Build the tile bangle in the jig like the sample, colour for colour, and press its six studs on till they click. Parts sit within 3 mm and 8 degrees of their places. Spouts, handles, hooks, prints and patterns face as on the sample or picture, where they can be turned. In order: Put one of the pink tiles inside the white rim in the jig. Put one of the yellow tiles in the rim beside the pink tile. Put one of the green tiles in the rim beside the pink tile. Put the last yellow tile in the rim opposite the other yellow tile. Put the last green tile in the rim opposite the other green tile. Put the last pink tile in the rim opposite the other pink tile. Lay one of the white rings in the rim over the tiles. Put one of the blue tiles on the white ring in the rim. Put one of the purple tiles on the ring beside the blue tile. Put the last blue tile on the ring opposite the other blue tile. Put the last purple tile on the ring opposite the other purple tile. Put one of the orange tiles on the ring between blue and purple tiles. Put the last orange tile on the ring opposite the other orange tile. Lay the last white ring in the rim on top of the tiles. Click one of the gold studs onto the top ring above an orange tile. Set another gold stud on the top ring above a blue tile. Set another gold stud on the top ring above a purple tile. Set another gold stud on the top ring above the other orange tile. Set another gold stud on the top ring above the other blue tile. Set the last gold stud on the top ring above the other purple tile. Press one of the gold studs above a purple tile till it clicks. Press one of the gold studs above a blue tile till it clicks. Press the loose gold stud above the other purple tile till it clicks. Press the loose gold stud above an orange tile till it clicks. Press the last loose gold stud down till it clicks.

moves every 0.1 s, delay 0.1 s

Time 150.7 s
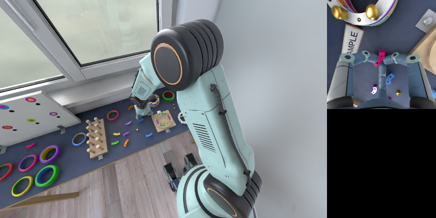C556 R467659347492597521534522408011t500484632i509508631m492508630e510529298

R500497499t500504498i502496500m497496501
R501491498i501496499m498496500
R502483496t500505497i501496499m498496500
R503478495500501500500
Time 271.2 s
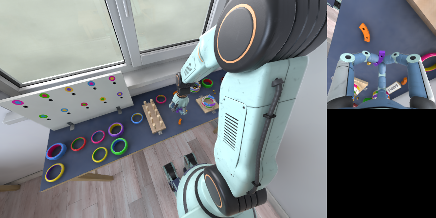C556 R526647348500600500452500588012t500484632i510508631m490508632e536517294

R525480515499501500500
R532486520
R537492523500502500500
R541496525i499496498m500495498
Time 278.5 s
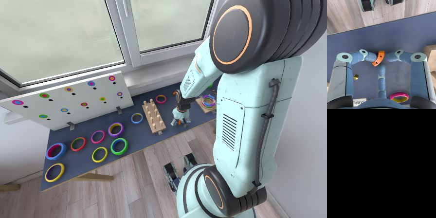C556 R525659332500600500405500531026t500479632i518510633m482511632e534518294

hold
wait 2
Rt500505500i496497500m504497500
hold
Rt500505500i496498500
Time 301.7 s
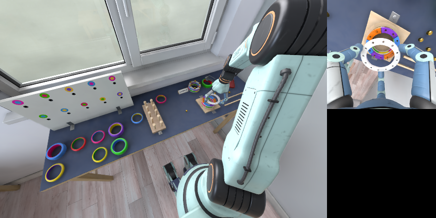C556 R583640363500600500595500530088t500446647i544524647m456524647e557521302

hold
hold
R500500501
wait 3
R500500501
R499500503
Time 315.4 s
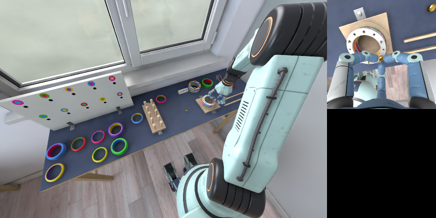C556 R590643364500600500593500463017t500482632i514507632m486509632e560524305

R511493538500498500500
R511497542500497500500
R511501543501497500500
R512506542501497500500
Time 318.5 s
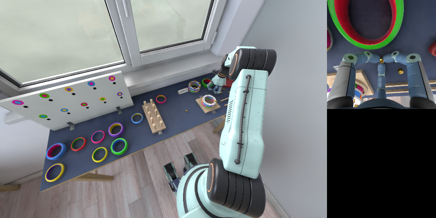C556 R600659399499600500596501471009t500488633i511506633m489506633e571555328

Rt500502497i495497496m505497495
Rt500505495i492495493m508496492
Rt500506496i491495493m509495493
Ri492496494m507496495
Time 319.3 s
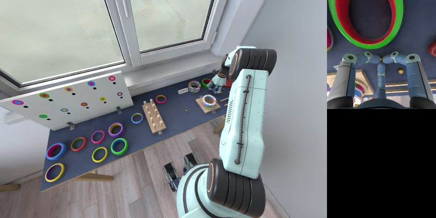C556 R600658399499600500596501471007t500488632i510506632m490505632e571555328

R500479499500499500500
R499475498500497500500
R498471495500494500500
R496471490500489500500
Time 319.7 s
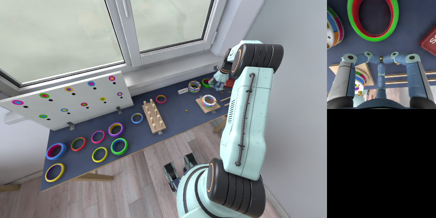C556 R600649398499600500597501474007t500488632i510506632m490506632e570550326

R492473481500480500500
R488479472500471500500
R486487466500464500500
R485496464499461500500i493494495
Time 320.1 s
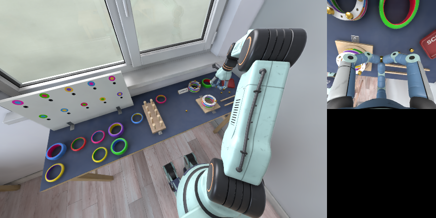C556 R596638389500600501600500509007t500488632i510506632m490506632e566538318

R485504466499463500500
R487508471500469500500
R492510480500479500500
R496510490499489500500
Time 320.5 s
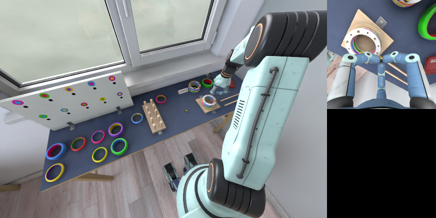C556 R590640375500600501582500557007t500488632i510505632m490505632e561528310

R499508497
hold
hold
hold
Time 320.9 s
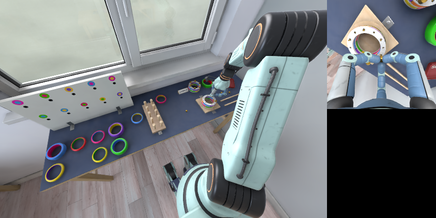C556 R589643373500600500579500562007t500488632i510505632m490505632e561528310

hold
R499501500
R499502500
R499503500
R499504500
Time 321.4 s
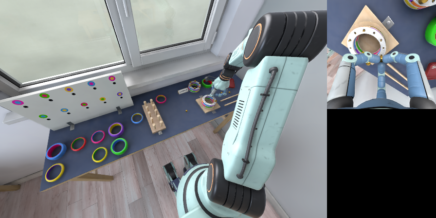C556 R589643373500600500579500561007t500488632i510505632m490505632e561528310

R500505500t500506496i493495494m506496496
R500506500
R500504500
hold
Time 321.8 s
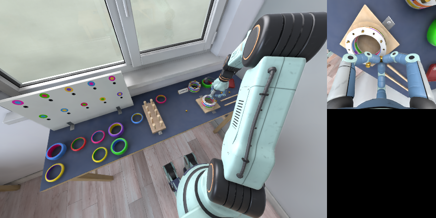C556 R589645374500600500579500561007t500488632i510505632m490505632e561529311

R500501500
hold
hold
R500500500t500503498i496498497m504498498
Rt500501500i499500500m501500500
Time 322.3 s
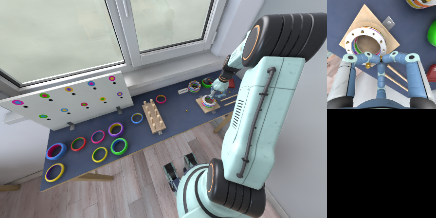C556 R589645374500600500579500561007t500488632i511504632m490505632e561529311

Rt500498500i502501500m498501500
R500498501t500495500i504502500m496502500
R502493502t500493500i506504500m494504500
R505488504501499500500i504504500
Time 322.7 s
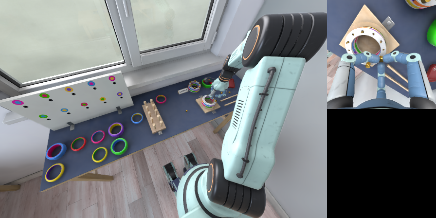C556 R589645374500600499579500561013t500485632i513505632m487506632e561529311

R516487512501498500500
R527489522500497500500
R535494529499496500500t500500501i500501501
R538500530500496500500
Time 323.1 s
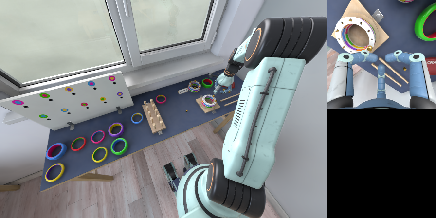C556 R597640380500600500577500564021t500481632i516509632m484509632e564531312

R536509528500497500500
R529517523500497500500
R521523516
R513525510501499500500
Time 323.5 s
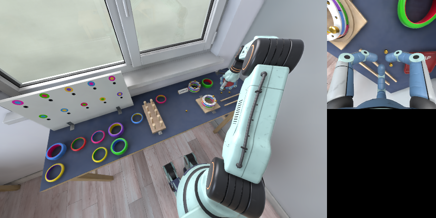C556 R612644391499600499573501568021t500482633i516509633m484509632e574545321

R505521505
R502515502
R500508501
hold
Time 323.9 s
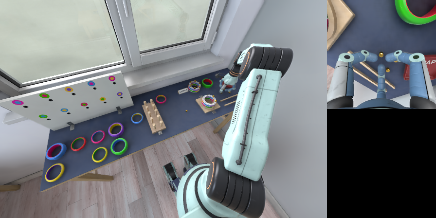C556 R614653393499600499573501568021t500482633i516509633m484509632e577552325

hold
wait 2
R500504500
R499509500
R499511500
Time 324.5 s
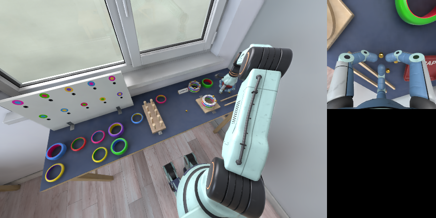C556 R614653393499600500573501568021t500482633i516509633m484509632e577552325

R499511499
R500510499
R500507500
R500504500
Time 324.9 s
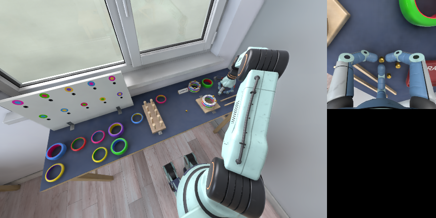C556 R614658393499600500573501568021t500482633i516509633m484509632e578554326

hold
hold
hold
Rt500505500i495497500m504498501
hold
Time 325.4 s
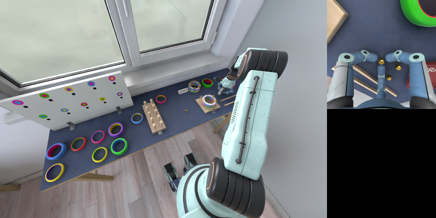C556 R614659393499600500573501568021t500482633i516509633m484509632e578555326

Rt500505499m504498500
Rt500505500i495497500m505497500
Rt500504500i495497500m505497500
Rt500499500i499499499m501499499
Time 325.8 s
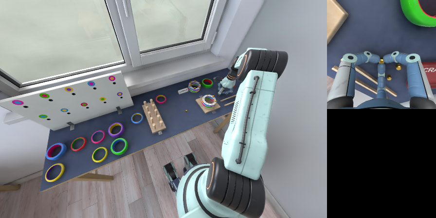C556 R614659393499600500573501568010t500488633i511506634m488507634e578555326

Rt500501497i496497495m504498495
Rt500505496i492496493m508496493
Rt500507495i491495493m509495493
Rm508496495
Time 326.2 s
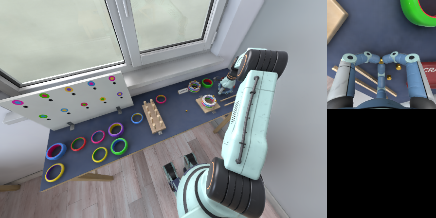C556 R614659393499600500573501568008t500488632i510505632m489506632e578555326

Rt500505497
hold
hold
R500493500
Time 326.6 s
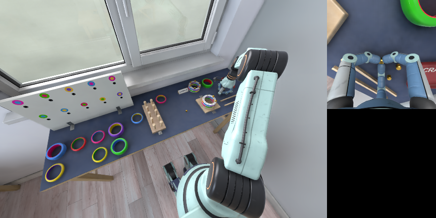C556 R614659393499600500573501568008t500488631i510505632m489506632e578555326

R500486500
R500481500500499499500
R499477500500498500500
R495475498500496500500
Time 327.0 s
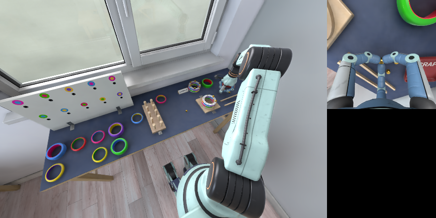C556 R614653393500600500572500569008t500488631i510505632m489506632e577552325

R491473496500493500500
R483475492500487500500
R476477489500481500500
R468483485500475500500
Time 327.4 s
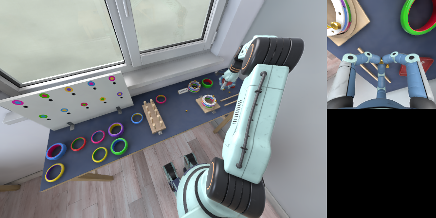C556 R608642391500600500561500579008t500488631i510505632m489506632e573544321

R461490482499469500500
R458496481499467500500
R459501481500467501500
R464506483500471501500
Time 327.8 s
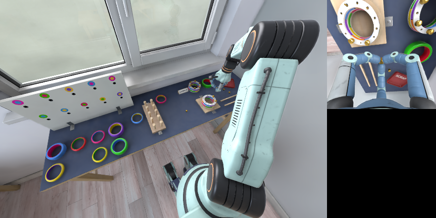C556 R591638383500600500519500598008t500488631i510505632m489506632e563533314

R471509486500476500500
R481510491499484500500
R490509495499493501500
R497506499500498501500
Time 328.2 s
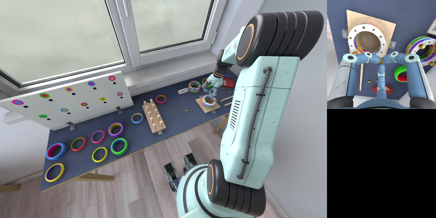C556 R580642378500600499488501599008t500488631i510505632m489506632e557529311

hold
hold
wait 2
R499501499
R498502498
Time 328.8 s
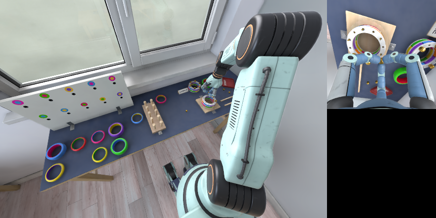C556 R580643378500600500487500599008t500488631i510505632m489506632e557529311

R498503498
R499504499
R499505500i492497494
R500505500
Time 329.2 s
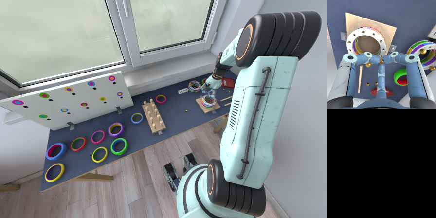C556 R579644377500600500487500599008t500488631i510505632m489506632e557529311

R500505500
R500505500
R500504500
hold
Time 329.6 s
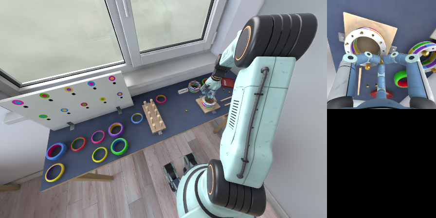C556 R579646377500600500487500599008t500489631i509506632m489506632e557530312

hold
hold
R500499500t500502499i496498498m505498498
Rt500500499i499500500m501500500
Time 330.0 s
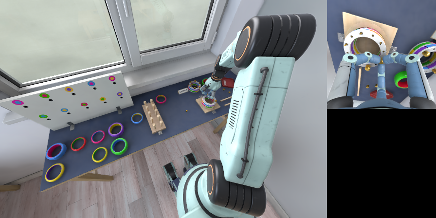C556 R579647377500600500487500599008t500489631i509506632m489506632e557530313

R500499500t500498500i502501500m498501500
R500498500t500496500i504502500m496502500
R501492501500499499500t500496500i504502499m496502499
R504487502500497499500i504502500m498501500
